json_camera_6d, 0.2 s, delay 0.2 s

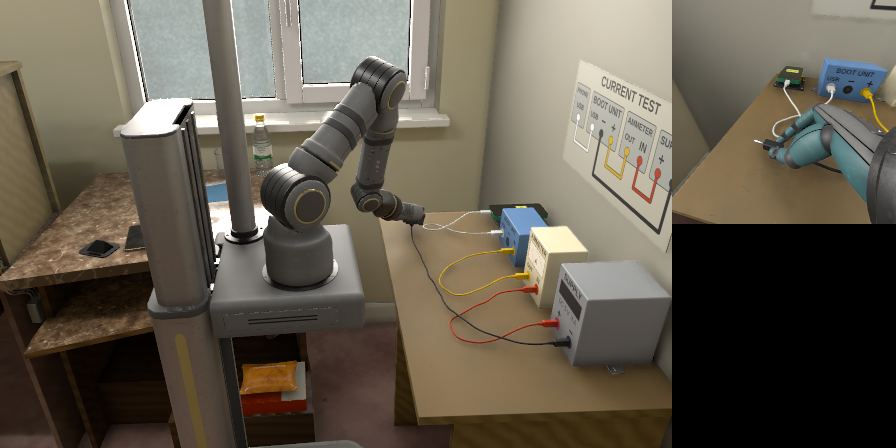R 200 -6 1431, 12 37 92, 99 3 -14, 0, tips 14 30 104, 13 49 105, 6 36 57. Base. Camera 693, -3 -88 -47
{"arm": {"position": [0.200, -0.006, 1.431], "rotation": [0.078, -0.928, 0.364, 0.990, 0.028, -0.141], "gripper": 0.000, "thumb": [0.014, 0.030, 0.104], "index": [0.013, 0.049, 0.105], "middle": [0.006, 0.036, 0.057]}, "base": [0.000, 0.000, 0.000]}

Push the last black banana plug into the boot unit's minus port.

{"arm": {"position": [0.199, -0.019, 1.424], "rotation": [0.078, -0.928, 0.364, 0.990, 0.028, -0.141], "gripper": 0.001, "thumb": [0.014, 0.041, 0.100], "index": [0.015, 0.037, 0.101], "middle": [0.006, 0.038, 0.053]}, "base": [0.000, 0.000, 0.000]}
